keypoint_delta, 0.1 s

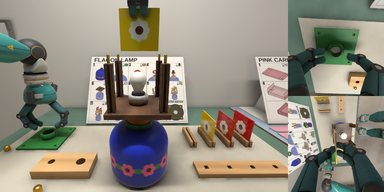R -11 -86 329, 0 100 -5, -1 -5 -100, 0, tips 0 -8 145, 12 7 146, -12 7 146. L -313 232 400, 0 100 0, 100 0 0, 48, tips 0 34 130, 12 -32 131, -12 -32 131. Base. Head 0 17. Camera 282, 0 30 96, 100 0 0

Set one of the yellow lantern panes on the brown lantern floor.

R499503501500500502500500493t500510495i500493497m500491496 L500500500505500500496500500t500500500i500500500m500500500 B500500500
